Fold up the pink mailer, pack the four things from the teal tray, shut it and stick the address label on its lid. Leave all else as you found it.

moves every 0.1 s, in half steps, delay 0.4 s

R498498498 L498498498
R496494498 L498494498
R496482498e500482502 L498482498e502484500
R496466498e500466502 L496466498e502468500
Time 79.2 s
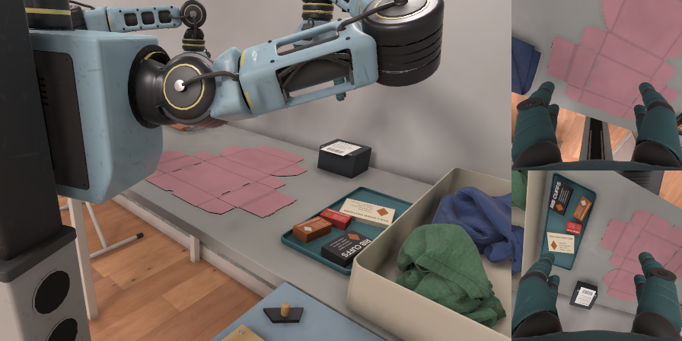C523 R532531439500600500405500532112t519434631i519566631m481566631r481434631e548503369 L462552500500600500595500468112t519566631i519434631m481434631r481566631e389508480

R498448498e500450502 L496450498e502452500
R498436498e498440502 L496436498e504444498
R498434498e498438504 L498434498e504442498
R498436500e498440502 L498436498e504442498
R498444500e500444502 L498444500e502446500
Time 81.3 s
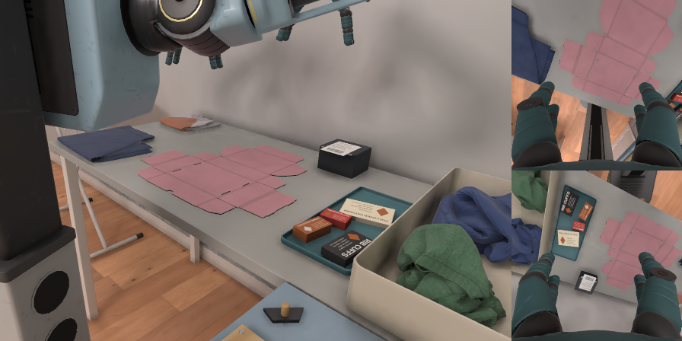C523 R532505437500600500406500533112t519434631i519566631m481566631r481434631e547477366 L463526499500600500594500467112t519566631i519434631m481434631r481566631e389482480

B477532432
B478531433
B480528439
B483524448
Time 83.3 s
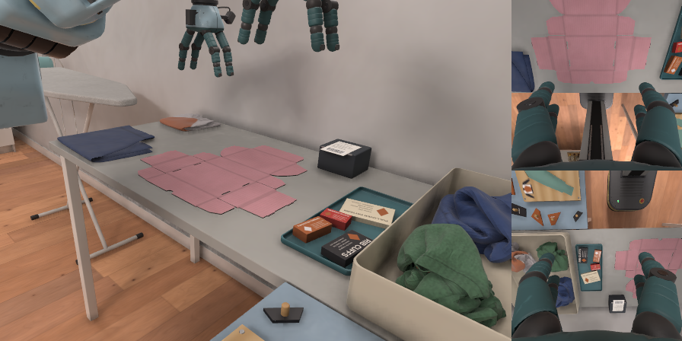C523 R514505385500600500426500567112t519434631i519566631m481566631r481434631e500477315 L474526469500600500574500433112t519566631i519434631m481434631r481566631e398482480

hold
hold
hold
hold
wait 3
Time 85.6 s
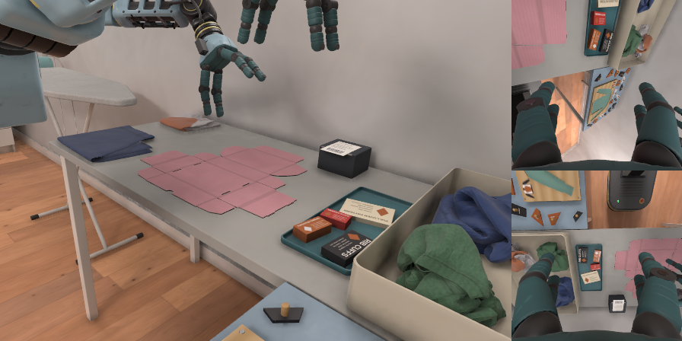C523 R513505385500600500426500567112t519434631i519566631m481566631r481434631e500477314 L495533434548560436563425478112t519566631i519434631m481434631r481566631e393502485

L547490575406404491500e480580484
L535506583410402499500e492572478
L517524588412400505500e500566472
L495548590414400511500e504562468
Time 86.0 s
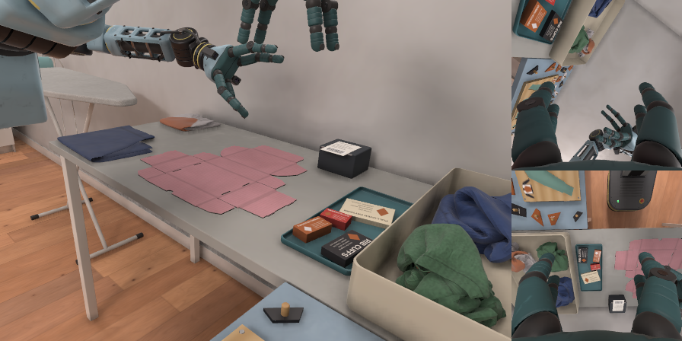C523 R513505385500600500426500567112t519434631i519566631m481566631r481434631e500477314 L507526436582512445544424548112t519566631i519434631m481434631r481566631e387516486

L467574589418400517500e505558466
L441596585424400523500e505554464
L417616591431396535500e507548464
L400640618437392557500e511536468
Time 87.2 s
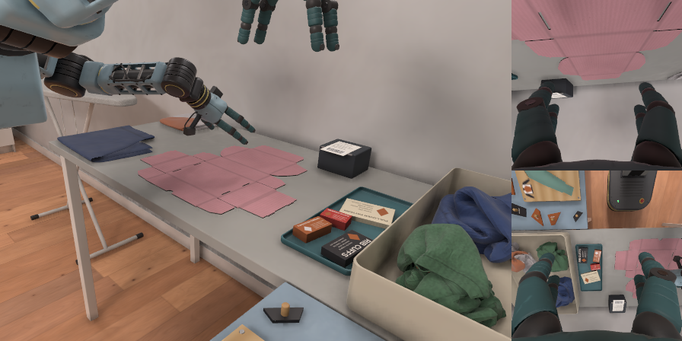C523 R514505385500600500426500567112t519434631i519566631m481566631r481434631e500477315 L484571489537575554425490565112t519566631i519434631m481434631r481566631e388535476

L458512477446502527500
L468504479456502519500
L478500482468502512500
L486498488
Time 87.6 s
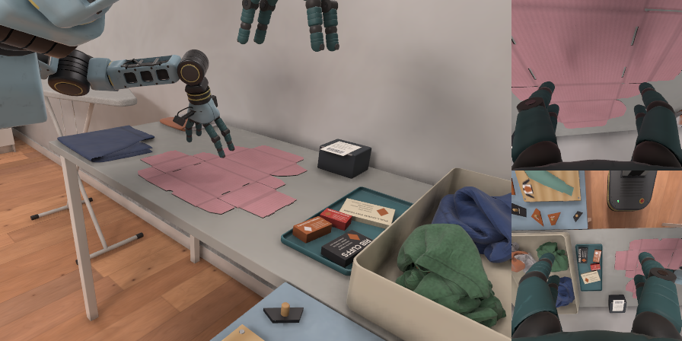C523 R513505385500600500426500567112t519434631i519566631m481566631r481434631e500477314 L472580488509597522424493564112t519566631i519434631m481434631r481566631e390534476

hold
hold
L496498498498500500500
hold
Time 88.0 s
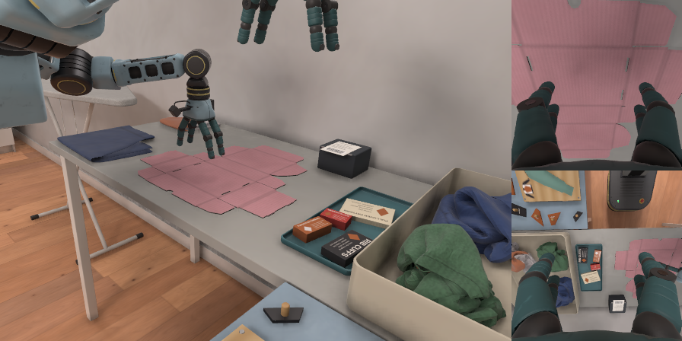C523 R513505385500600500426500567112t519434631i519566631m481566631r481434631e500477314 L467581484500600501425500566112t519566631i519434631m481434631r481566631e391533476

hold
L498500500
hold
hold
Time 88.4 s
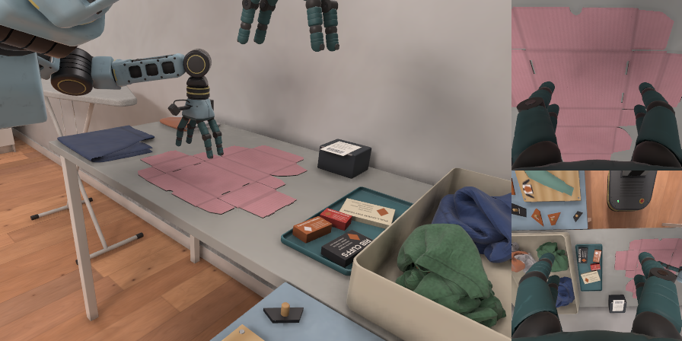C523 R513505385500600500426500567112t519434631i519566631m481566631r481434631e500477314 L467580484500600500425500566112t519566631i519434631m481434631r481566631e391533476

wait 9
R494502502500496502500
R492506510502490504500
R486514518502480508500
R482520528504470510500
R475528538506460514500
R467536547510450520500
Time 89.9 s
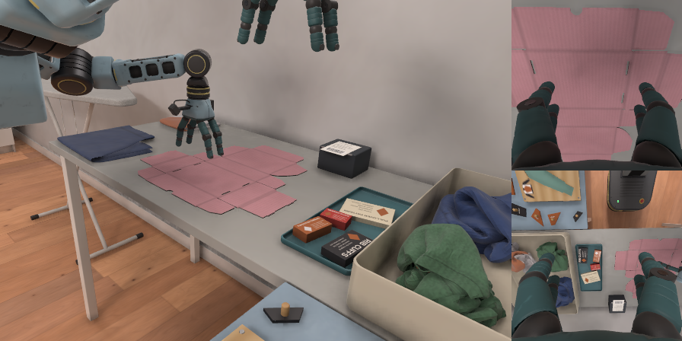C523 R513505385499600500425499566112t519434631i519566631m481566631r481434631e500477315 L467581484500600500425500566112t519566631i519434631m481434631r481566631e391533476

R459546555514442524500
R451552563520434530500e521510536
R441558571527428534500
R431564579533422537500
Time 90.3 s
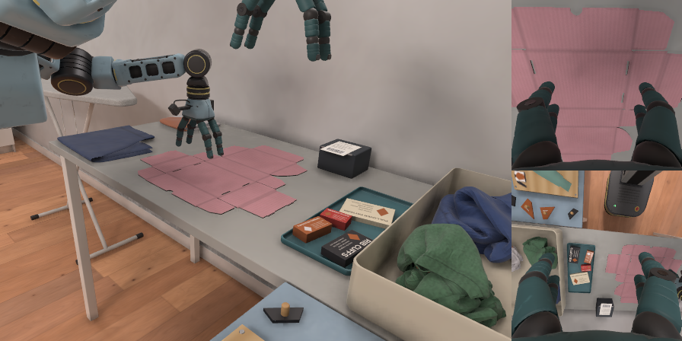C523 R510509390492600502414492551112t519434631i519566631m481566631r481434631e502475318 L467581484500600500425500566112t519566631i519434631m481434631r481566631e391533476

R421570583541420539500
R409574587551418543500
R401576590561422545500
R393576590571426547500
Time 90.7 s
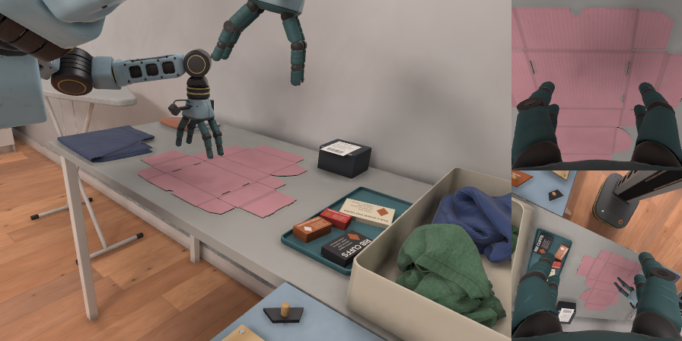C523 R502518401474596506405473513112t519434631i519566631m481566631r481434631e505477324 L467581484500600500425500566112t519566631i519434631m481434631r481566631e391533476

R387576592579436547500
R383576592587446545500
R383576590593458543500
R387576588597474538500
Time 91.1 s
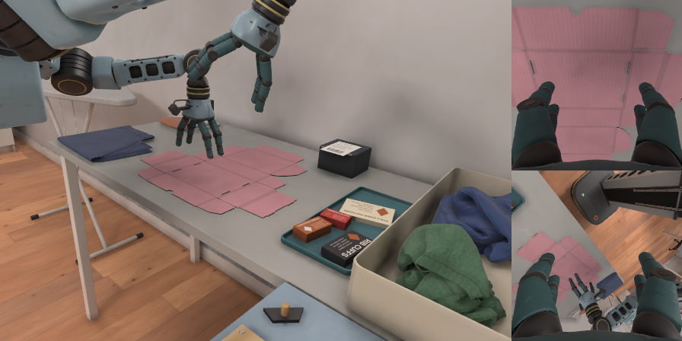C523 R487530416447584513420455460112t519434631i519566631m481566631r481434631e510481334 L467581484500600500425500566112t519566631i519434631m481434631r481566631e391533476

R393580586597490532500
R399586580592506525500e491630538
R407596571586520515500e480632526
R417602567576538501500e468634514
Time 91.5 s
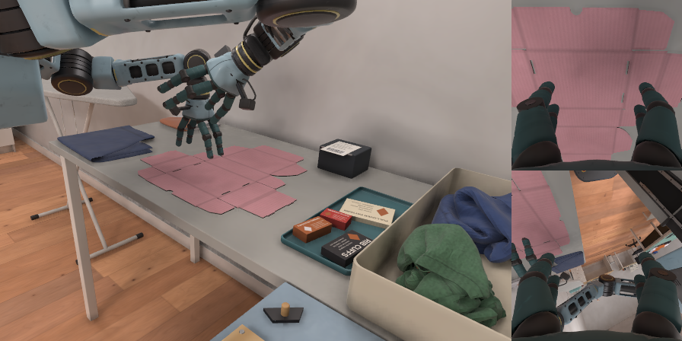C523 R467543432422557526451469419112t519434631i519566631m481566631r481434631e513495345 L467581484500600500425500566112t519566631i519434631m481434631r481566631e391533476

R435594569554558487500e464618503
R461576567522570478500e468586498
R485564550492572472500
R496564520469566466500e484534498
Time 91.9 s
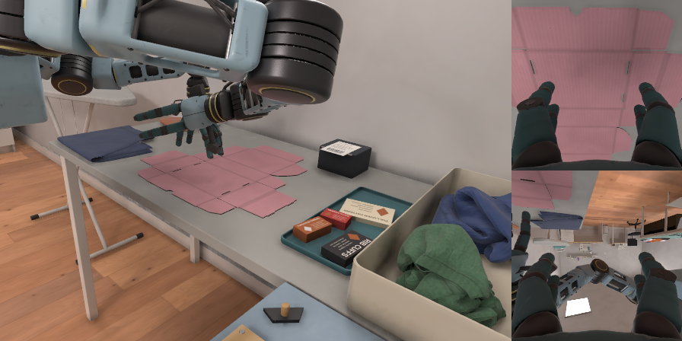C523 R451557447416525549451508413112t519434631i519566631m481566631r481434631e511516351 L467581484500600500425500566112t519566631i519434631m481434631r481566631e391533476

R500570490455556463500e488526500
R502570468445544459500e486526504
R511558462445534455500e482530510
R521542464445526455500e478536516
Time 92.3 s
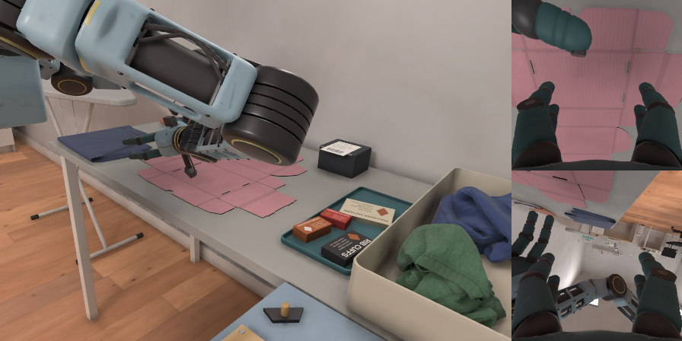C523 R446569458443526578426525438112t519434631i519566631m481566631r481434631e507528351 L467581484500600500425500566112t519566631i519434631m481434631r481566631e391533476

R525528462447520455500e474540518
R525518452445514459500e472540518
R521510440445506463500e472538516
R517504432446500469500e472536514
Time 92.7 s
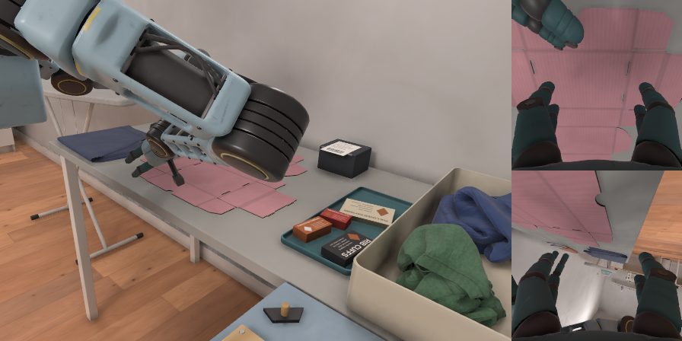C523 R448581454474558577418528451112t519434631i519566631m481566631r481434631e504533351 L467581484500600500425500566112t519566631i519434631m481434631r481566631e391533476

R515500426446496475500e472534512
R511494424448492479500e474532510
R509490424452488483500e476528510
R509486430456488485500e478526508
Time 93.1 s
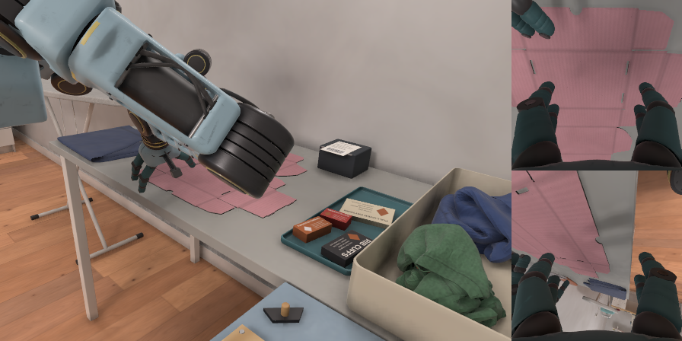C523 R452585446495582556421531447112t519434631i519566631m481566631r481434631e499539353 L467581484500600500425500566112t519566631i519434631m481434631r481566631e391533475

R507486436462488489500e480522508
R505486444466488491500e482518506
R503486454472490494500e486514506
R503488466480492496500e488510506
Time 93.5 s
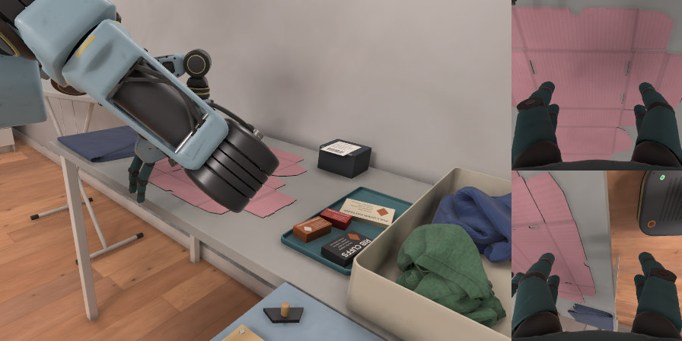C523 R455584433503595530427523435112t519434631i519566631m481566631r481434631e495544354 L467581484500600500425500566112t519566631i519434631m481434631r481566631e391533476

R504492478486494496500e492506504
R502494488
hold
hold
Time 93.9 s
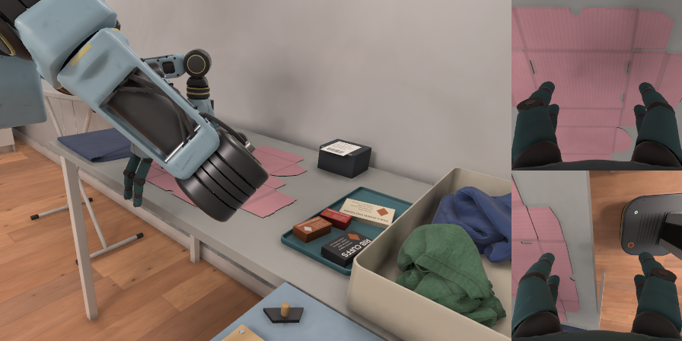C523 R455582423506599512433513427112t519434631i519566631m481566631r481434631e493547355 L467581484500600500425500566112t519566631i519434631m481434631r481566631e391533476

R498500498
hold
hold
hold
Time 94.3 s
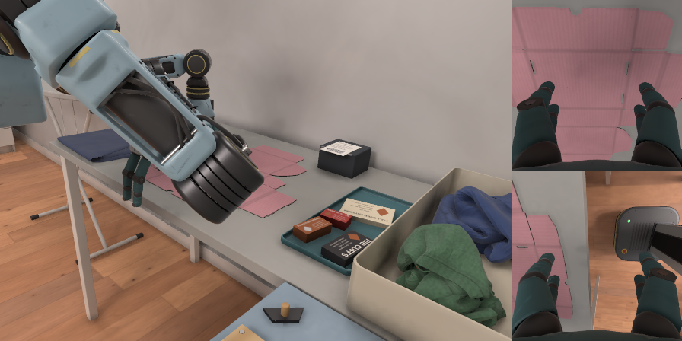C523 R456581421507599508435511425112t519434631i519566631m481566631r481434631e492547355 L467581484500600500425500566112t519566631i519434631m481434631r481566631e391533475

hold
hold
R498498498
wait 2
R498504500502500498500t500501500i500499500m500499500r500501500 L500502500
R498528502512502490500t500512500i500488500m500488500r500512500 L506520506
R500558502522502480500 L516544512
R502586502534502471500t500511500i500489500m500489500r500511500 L524562516
R504600502539500465500t500511499i500490499m500490499r500510499 L528566516
R502594502539498467500t500511498i500489500m500489500r500511500 L526558514
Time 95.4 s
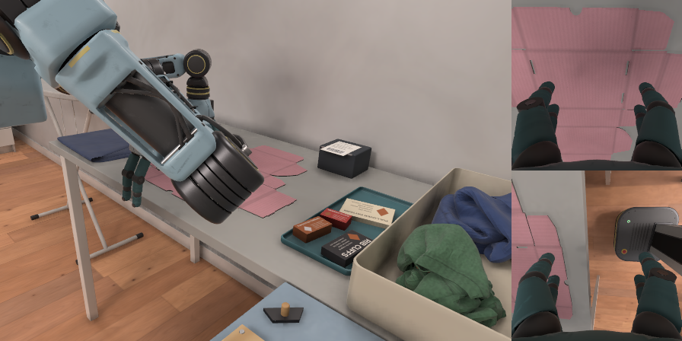C523 R456582421508599509434512425112t519435631i519565631m481565631r481435631e492547354 L467581484500600500425500566112t519566631i519434631m481434631r481566631e392533475

R500576500534498471500t500511492i500489495m500489495r500511495 L518544512
R498548500522498482500t500515484i500488488m500488488r500512488 L510526508
Rt500506491i500486484m500486484r500514484
Rt500505493i500495492m500495492r500505492
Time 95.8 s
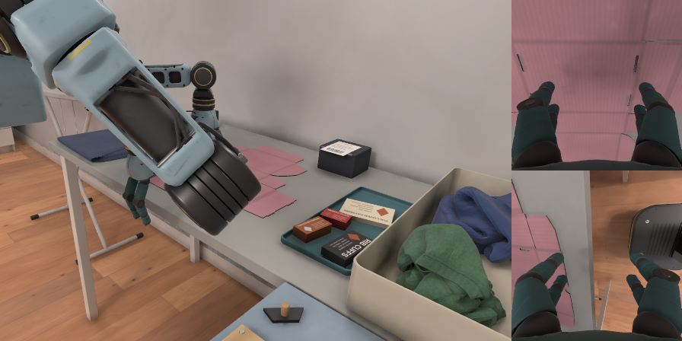C523 R457596422524594526437535430083t519451631i519551631m481551631r481449631e490549347 L471591487499600499425500566112t519566631i519434631m481434631r481566631e397533471

Rt500504496i500495493m500495493r500505493
R498500500502500500500t500503498i500499500m500499500r500501500
Rt500507498i500491498m500491498r500509498
Rt500502499i500497499m500497499r500503499
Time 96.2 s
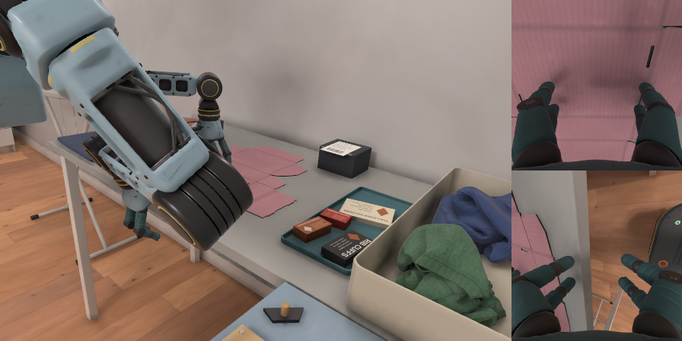C523 R457604423533587537442549435054t519465619i519534619m481534619r481466619e489551345 L474596488500600500425500566112t519566631i519434631m481434631r481566631e400532469

Rt500505498i500493497m500493497r500507497
Rt500499499i500501499m500501499r500499499
Rt500497500i500502499m500502499r500498499
L496498498
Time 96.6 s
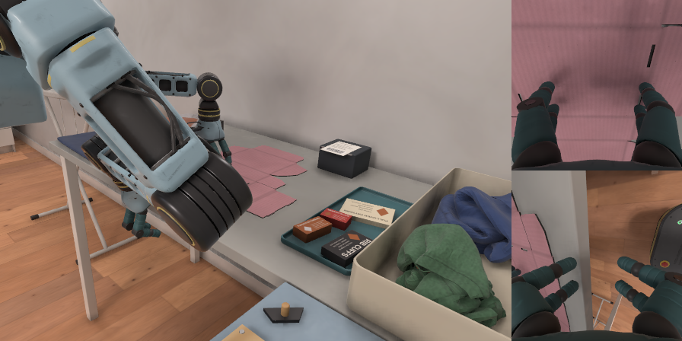C523 R457604423533587537442550435044t519470616i519530617m481530617r481470617e489551345 L474596488500600500425500566112t519566631i519434631m481434631r481566631e400532469

hold
L496498498
hold
hold
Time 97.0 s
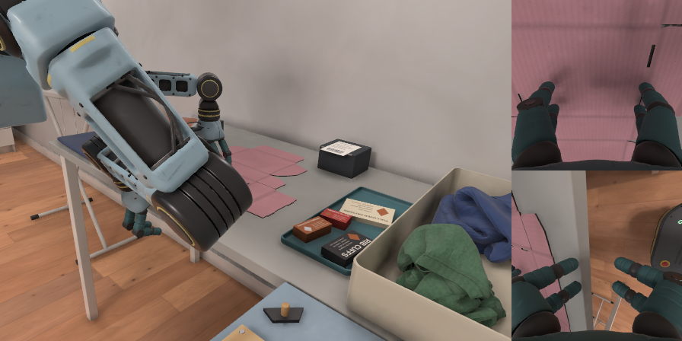C523 R457604423533587537442550435045t519469615i519530615m481530615r481470616e489551345 L474596488500600500425500566112t519566631i519434631m481434631r481566631e400532469

hold
L498504498
L498510498
L498514498
L498516500
L498516500
L496516500
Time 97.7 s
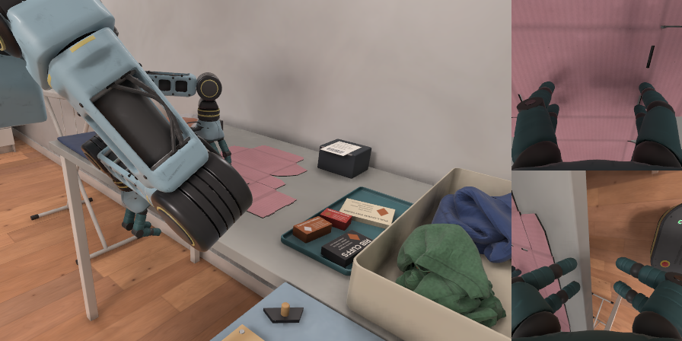C523 R457604423533587537442550435046t519469615i519531615m481531615r481469615e489551345 L473596488500600500425500566112t519566631i519434631m481434631r481566631e399532469

L496516498
L494518496
R500500500 L486518480
L475516460
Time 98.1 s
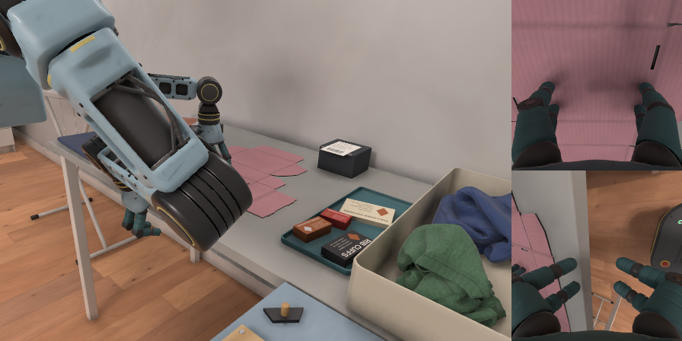C523 R457604423533587537442550435046t519469615i519531615m481531615r481469615e489551345 L473599488500600500425500566112t519566631i519434631m481434631r481566631e400532468

L463518441
L457518431t501498501r500498501
L455516425t501497501i500502501r500497501
L455518425m500502501
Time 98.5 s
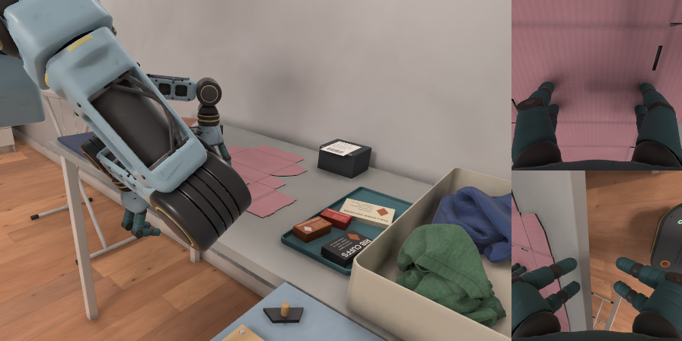C523 R457604423533587538442550435046t519469615i519531615m481531615r481469615e489550345 L473599487501600500425500566112t518567631i519433631m481433631r481567630e398534469

L459518431t501496502r500496502
L463518439i500504501m500503501
L473518458498502502500t501495502i500504502r500495502
L484518478i500504502
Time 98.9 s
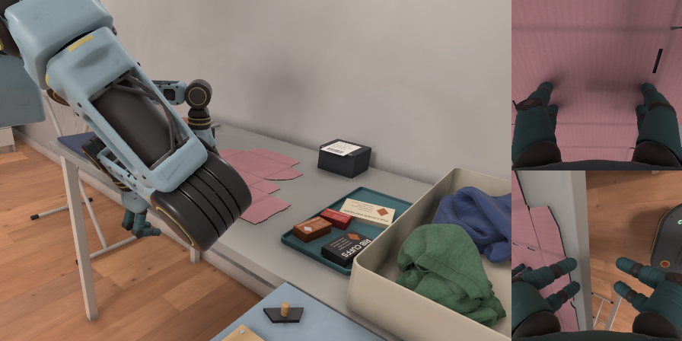C523 R457604423533587538442550435046t519469615i519531615m481531615r481469615e489550345 L467599476501600501425500566112t518568630i519432630m481432630r481568630e389541470

Lt501494502r500494502
Lt501494502i500505502m500504502
Li500506502r500494502
L494518494t501494503m500505503r500494503
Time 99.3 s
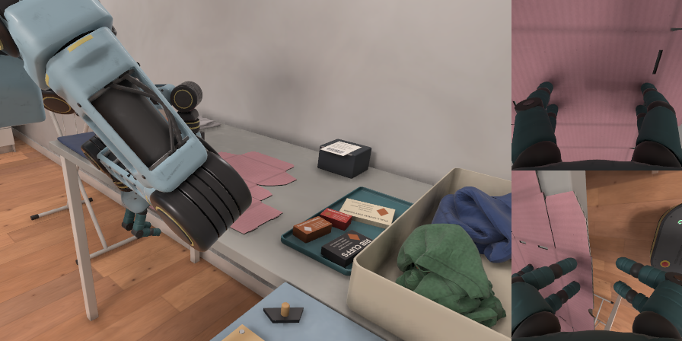C523 R457604423533587538442550435046t519469615i519531615m481531615r481469615e489550345 L462599468501600501425500566112t518568630i519432630m481432630r481568630e386544469

Li500507503r500493503
Lt501493503i500507503m500506502
L494506494i500507503m500506502
L494482494t501492503i500508503m500506502
R506500510 L502478504m500506502r500493503
R516500526 L516492520t501495501
R527500538 L520512526t500503498i500498499m500499499r500502499
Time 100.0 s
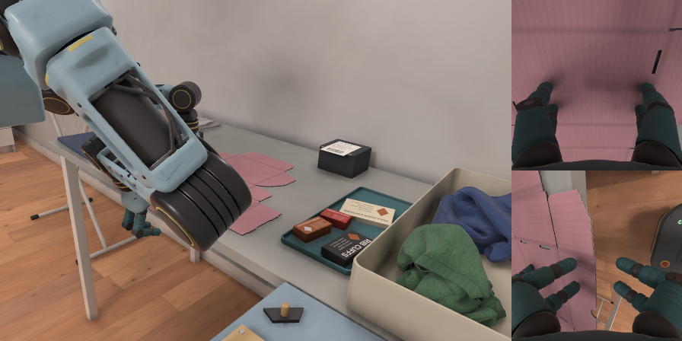C523 R457604423533587538442550435046t519469615i519531615m481531615r481469615e489551345 L462599468500600501425500566112t518567631i519432630m481432631r481567631e386544469

R531498540 L514528520t499505498i500496498m500497499r500504498
R524484532500502500500 L506526510t499505498i500495498m500496499r500505498
R514464520 L500522504t499504499i500496499m500497499
R510448514 Li500496499m500497499r500503499
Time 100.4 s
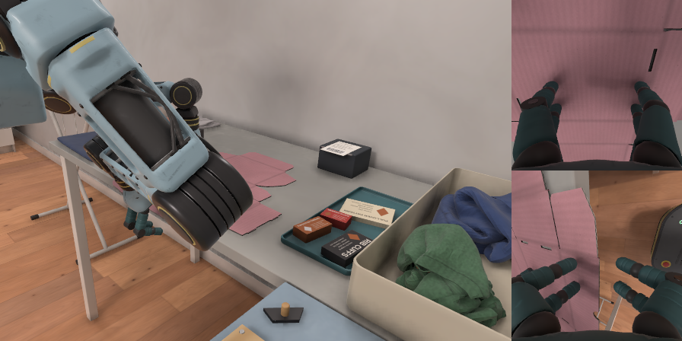C523 R459604425533587537442550435046t519469615i519531615m481531615r481469615e489550346 L463597469500600500425500566105t519560633i519439633m481438633r481561633e388543470

R512438516
R518436524i500499499m500499499 Lt499502499i500496498m500496498r500503498
R526440532 Lt499502499r500503498
R533448539m500498498 Li500495498
